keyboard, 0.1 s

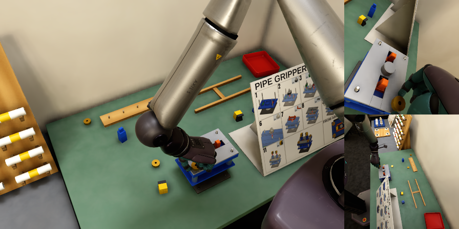R 65 681 449, 0 100 -1, 95 1 31, 16, tips 15 25 124, 16 68 125, 7 44 68, -10 41 60, -22 41 54. Camera 807, 0 73 68, 100 0 0

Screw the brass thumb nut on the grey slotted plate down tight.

> d1 q11 thumb 0 -1 1 index -1 1 1 middle 0 0 1 little 0 1 2
